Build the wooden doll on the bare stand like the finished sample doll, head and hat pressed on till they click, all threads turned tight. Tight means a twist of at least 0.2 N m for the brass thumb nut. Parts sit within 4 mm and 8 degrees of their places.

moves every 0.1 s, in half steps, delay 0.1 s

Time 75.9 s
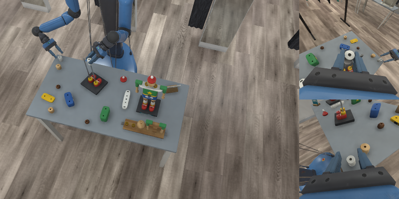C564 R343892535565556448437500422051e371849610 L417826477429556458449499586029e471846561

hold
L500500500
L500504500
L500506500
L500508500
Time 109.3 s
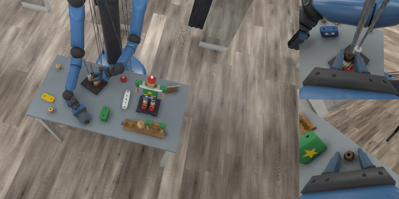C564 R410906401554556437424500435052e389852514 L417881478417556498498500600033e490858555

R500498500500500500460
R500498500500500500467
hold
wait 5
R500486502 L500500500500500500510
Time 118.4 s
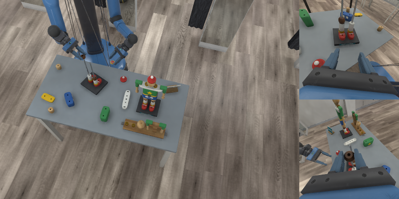C564 R409827485573556460451500413033e353858555 L448880516433556451441500581060e450866613

R500510500
R500510502
R500510502
R500508500
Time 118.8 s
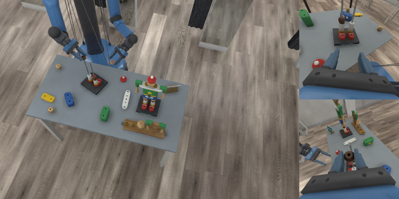C564 R409829485573556460451500413033e353859557 L448880516433556451441500581060e450866613

R500508500
R500510500
R500508500
hold
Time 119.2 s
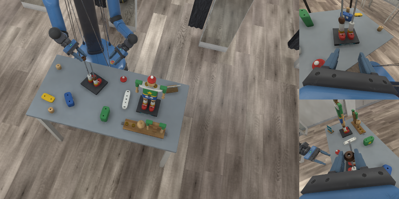C564 R409831485573556460451501413033e352860558 L448880516433556451441500581060e450866613

hold
hold
R500516500
R500536502
R500554502
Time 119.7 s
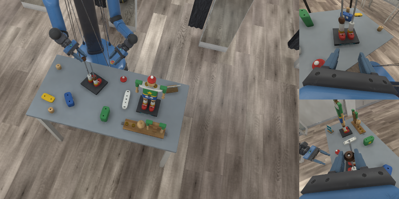C564 R409833485572556460451500413033e352860559 L448880516433556451441500581060e450866613

R500564500
R500578500
R500590500
R500596502
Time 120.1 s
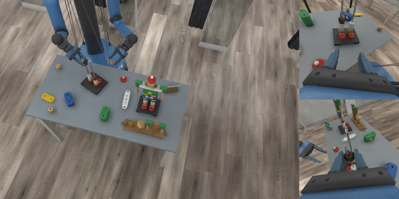C564 R409847485573556460451500413033e349863569 L448880516433556451441500581060e450866613

R498596502
R498588500
R498578500
R500562500
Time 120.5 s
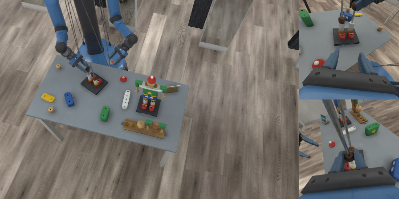C564 R409870485573556460452500413032e346866581 L448880516433556451441500581060e450866613

R500550502
R500532500
R500520500
R500510500
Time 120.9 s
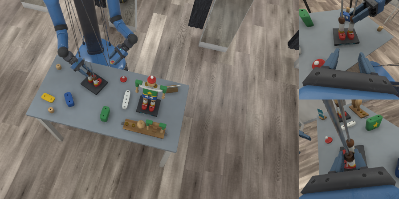C564 R409880485573556460451500413032e345866584 L448880516433556451441500581060e450866613

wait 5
R500498500
hold
hold
hold
R500498502500500500510
hold
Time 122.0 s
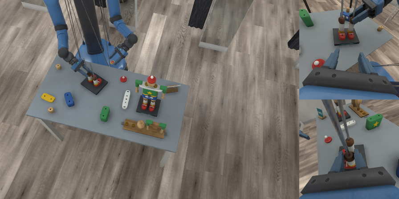C564 R409880485573556460451500413032e345866584 L448880516433556451441500581060e450866613

R500500500
hold
hold
hold
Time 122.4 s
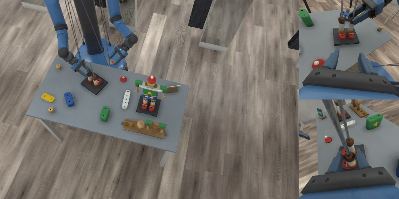C564 R409880485573556460451500413042e345866584 L448880516433556451441500581060e450866613

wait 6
R494496504 L488500499500502500500
R483490509 L468502500500508500500
R473482517 L442506501500512500500
R463476520 L422508502498516502500
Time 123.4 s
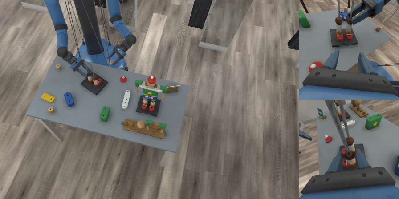C564 R406878487572556460451500413042e344866586 L441880516431556455445500584060e450866614

R459476520 L404508501498522502500
R457478516 L390510500500526502500
R458484500500504502517 L380510500500526502500
R455496482500506500500 L378510500500526502500
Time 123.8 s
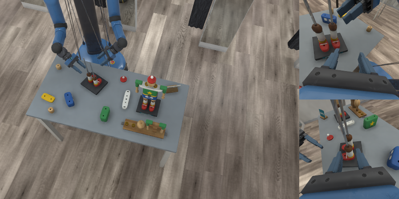C564 R396874490572556459450500413042e343867589 L417883516423555468461500592060e448866612

R450504461500508500500 L378512502500528502500
R443512443500510500500 L376512501500528502500
R434514430500512500500 L376510499500528502500
R422514426500514500500 L378510500500528500500
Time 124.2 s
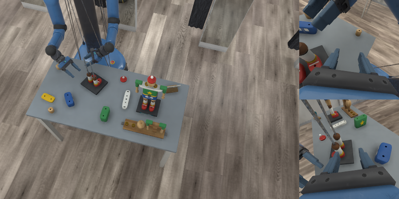C564 R386875481570556455445500416059e343866585 L393885517418554482479500598060e446866607

R416512423500516500500 L378510502500528500500
R416512425500516500500 L378510502500528500500
R420510432500514502500 L380508502498526500500
R429508438500512502500 L382504502498522498500
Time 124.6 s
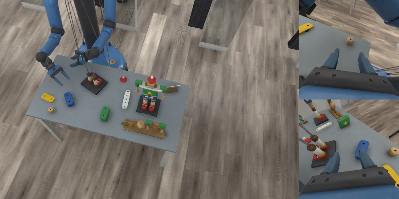C564 R367878464564556447436501423059e340865573 L366888517416555500500500600060e440863595

R443506449500512502500 L392502502500518498500
R456506462500510500500 L406500501500514498500
R473504477500506500500 L428506500500510498500
R489500489 L450514501500506500500
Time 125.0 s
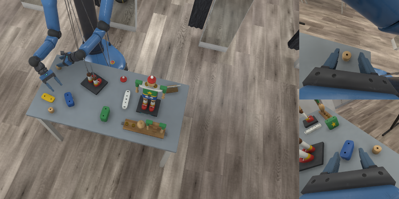C564 R355880453560556443431501428059e336862564 L342889517418556512514500599060e427856582

L470520500500504500500
R502498502 L488526499
L498522500
L502510500
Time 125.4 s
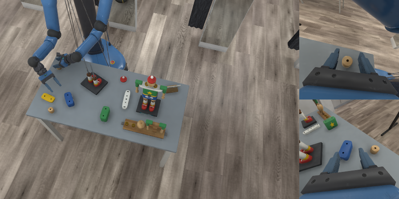C564 R355880453560556443430500428059e336862564 L338894518418556513516500599060e424854580

hold
hold
hold
L502516500
L502534500498500500500
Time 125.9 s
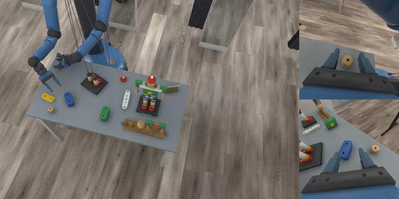C564 R355880453560556443430500428059e336862564 L338894518418556513516500599060e424854580

L502538500
L500534500
L500528500
L502520500
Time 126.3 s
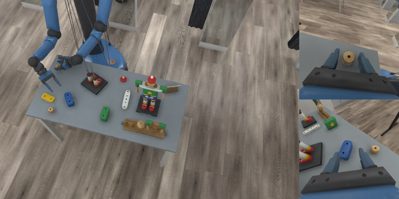C564 R355880453560556443430500428059e336862564 L338903517418556513516501599060e424853579

hold
L500500500
L500500500500500500460
L500500500500500500460
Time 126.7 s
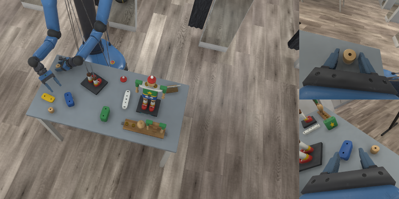C564 R355880453560556443430500428059e336862564 L338905517418556513516501599060e424853578

L500498500500500500460
hold
L500500502500500500460
L500500500500500500460
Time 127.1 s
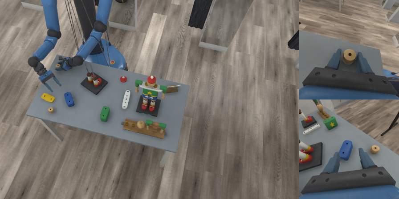C564 R355880453560556443430500428059e336862564 L338904517418556513516501599038e424853578

hold
L500500500
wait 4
R493506482500504500500 L500484500
R486512461500508500500 L504466500500498502500
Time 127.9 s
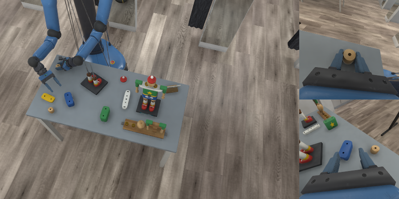C564 R355880453559556442430500428059e336862563 L339904517418556513516500599038e424853579

R481516445500512500500 L516448497502496506500
R476520433500514500500 L534436494501492510500
R472524420500518500500 L555422491501488514500
R470524416500520502500 L571414488501484516500
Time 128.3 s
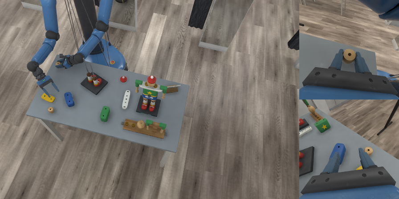C564 R350884439554556437424501435059e334857553 L344892516415552509511501599038e430858584

R472518424500520502500 L583410486501482516500
R475512437498518500500 L587410485501482516500
R482518455498514500500 L589410487501482512500
R488524471500510502500 L589410487499482510500
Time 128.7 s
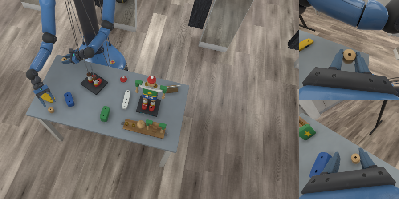C564 R345888424545556430416501446059e333851543 L362872513409542497497500600038e439862591

R495528488 L591412485500482506500
R498524498 L591412485500482502500
R500516502 L591412483500482498500
L589412479500484496500
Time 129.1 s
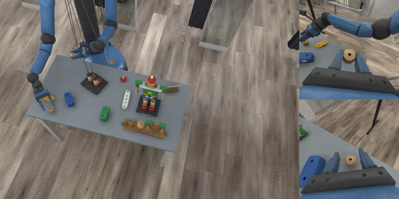C564 R344894421542556429414500449059e333850541 L380855511409539485484501599038e443862593

L590412473502484494500
L588414467502482492500
L586416457502482492500
L583418444502480492500
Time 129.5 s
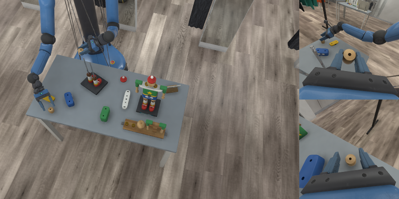C564 R344894421542556429414500449059e333850541 L402834504414544473470501595038e450857580

L576428432505480490500
L564440421505480488500
L548456420505482490500
L534472426505484490500
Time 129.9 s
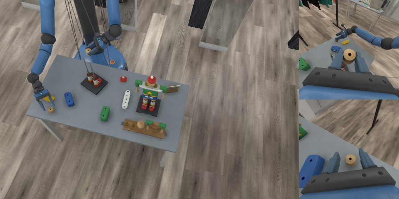C564 R344894421542556429414500449059e333850541 L418819488423551462456500590038e455846563

L523490441502486492500
L512506459502490494500
L505522478
L500526492
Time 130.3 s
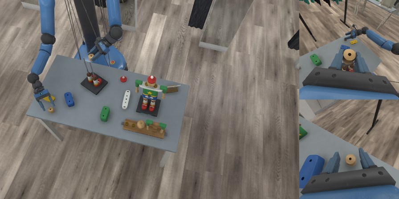C564 R344894421542556429414500449059e333850541 L422818478428556458449500586038e456842558

L500518500
hold
hold
hold
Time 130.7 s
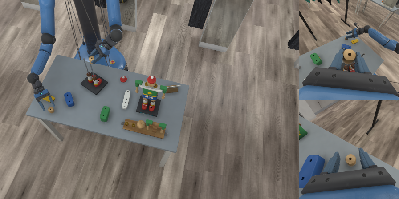C564 R344894421542556429414500449059e333850541 L422822477429556458449500586038e456843560

hold
L488500501
L476500505500500498500
L476502505
L482504503
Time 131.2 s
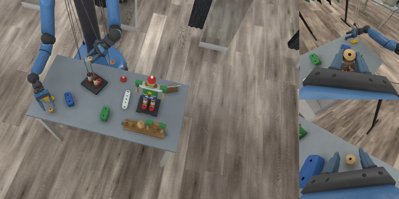C564 R344894421542556429414500449059e333850541 L418822477429557458449501586038e453844560

L490508501
L498512502
hold
hold
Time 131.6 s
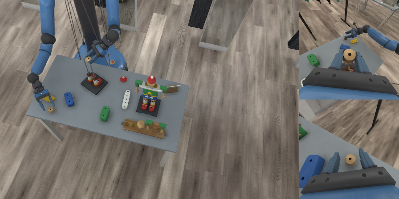C564 R344894421542556429414500449059e333850541 L417824477429557458449500586038e453845561

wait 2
L500500500
L500502500
L500506500
L500508502
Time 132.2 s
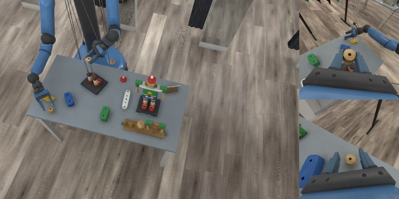C564 R344894421542556429414500449059e333850541 L417824477429557458449501586038e453845561

L500508502
L500508500
L500510500
L500510500
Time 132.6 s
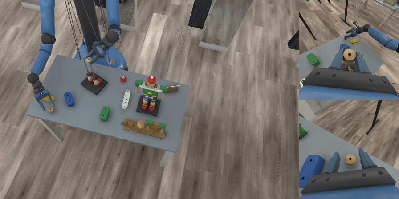C564 R344894421542556429414500449059e333850541 L417827477429557458449500586038e453846562

L500510500
L500508502
L500508502
L500508500
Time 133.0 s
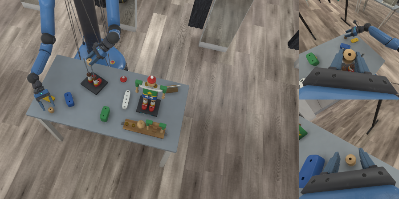C564 R344894421542556429414500449059e333850541 L417829477429557458449500586038e452847563

L500506500
hold
hold
hold
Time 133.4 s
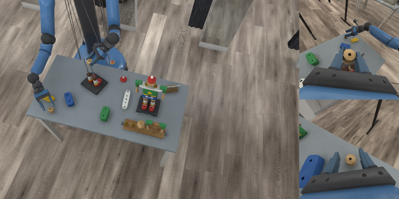C564 R344894421542556429414500449059e333850541 L417830477429557458449500586038e452847564

L500514502
L500532500
L500546500
L500556500
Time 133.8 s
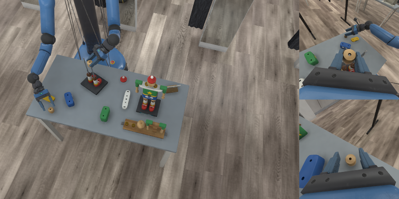C564 R344894421542556429414500449059e333850541 L417836477429557458449500586038e452849567

L500570500
L500580500
L500586500
L500586500
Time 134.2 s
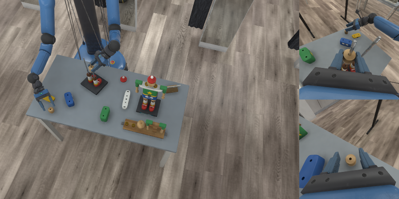C564 R344894422542556429414500449059e333850541 L417853477429556458449500586038e451854574

L500578500
L500566500
L500552500
L500540500
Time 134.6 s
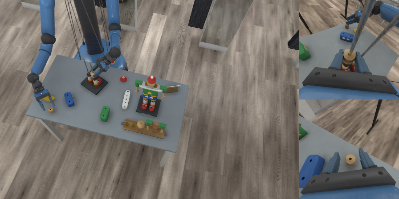C564 R344894422542556429414500449059e333850541 L417868477429556458449500586038e451857579

L500528500
L500518500
L500508500
hold
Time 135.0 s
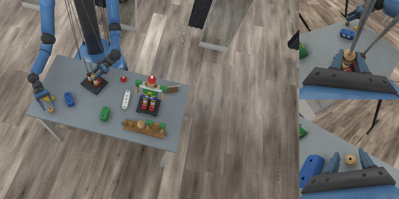C564 R344894421542556429414500449059e333850541 L417873477429557458449500586038e451857580

hold
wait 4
R500516500
R502534498 L500498500
R502540498500500498500
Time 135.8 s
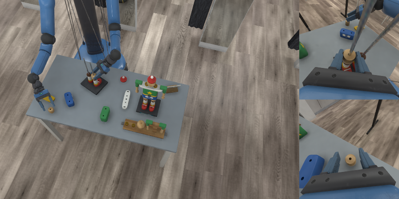C564 R344896421542556429414500449059e333850541 L417873477429557458449500586038e451857580

R500536500
R498528502
R500518502
hold
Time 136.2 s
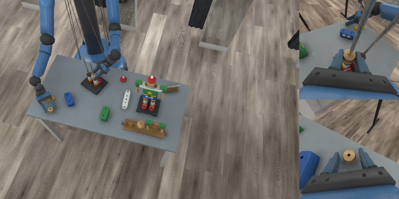C564 R344904421543556429414501449059e333848538 L417873477429557458449500586038e451857580

R500500500
R500500500500500500460
R500500500500500500460
R500500500500500500460
